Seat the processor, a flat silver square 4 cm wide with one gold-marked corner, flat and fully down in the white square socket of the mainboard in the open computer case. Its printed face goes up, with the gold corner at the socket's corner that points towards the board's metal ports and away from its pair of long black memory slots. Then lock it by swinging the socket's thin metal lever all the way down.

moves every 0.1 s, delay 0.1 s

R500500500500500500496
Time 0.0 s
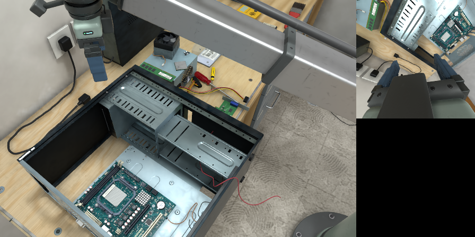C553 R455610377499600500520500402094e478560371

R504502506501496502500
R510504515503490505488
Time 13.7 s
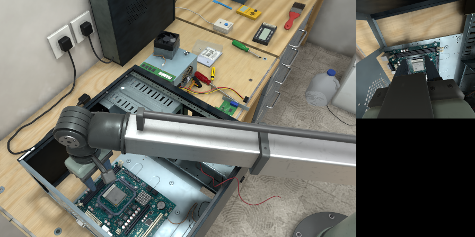C553 R450669333500600500559500581046e475614331

R517501487
R516504488
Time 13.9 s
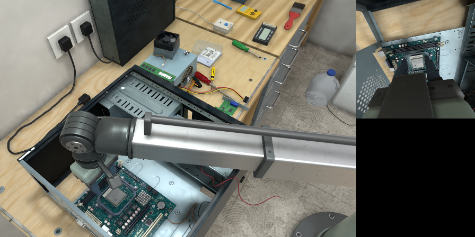C553 R453670330500600500559500581046e478614329

R515508490
R512511492
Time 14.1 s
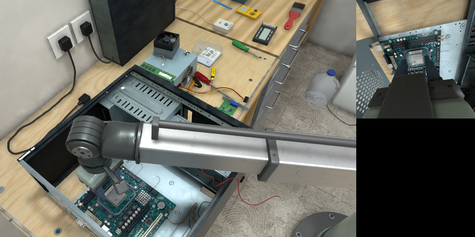C553 R457670328500600500559500581046e482615327

R509512493
R507513494
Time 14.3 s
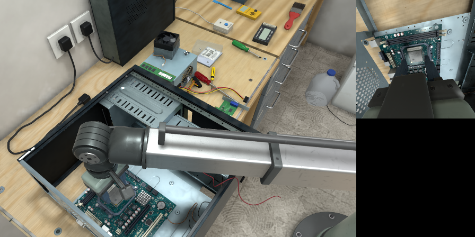C553 R459672326500600500559500581046e484617325

R505513496
R503511498
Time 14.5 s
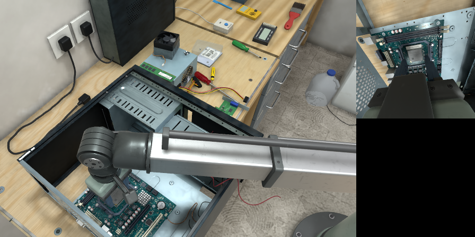C553 R461675325500600500559500581046e486619324

R502509499
R501508499
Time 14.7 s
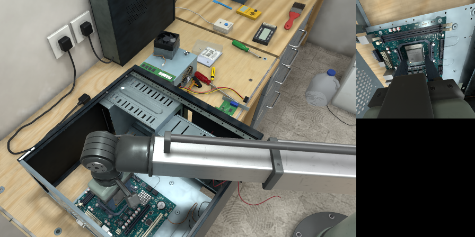C553 R462677324500600500559500581046e487621324

R500506500
R499504500
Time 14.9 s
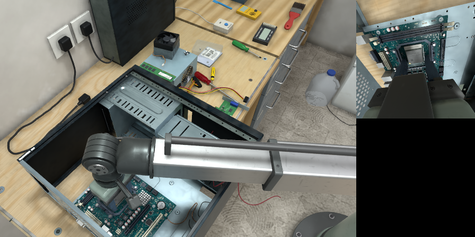C553 R462679324500600500559500581046e487623323

hold
hold
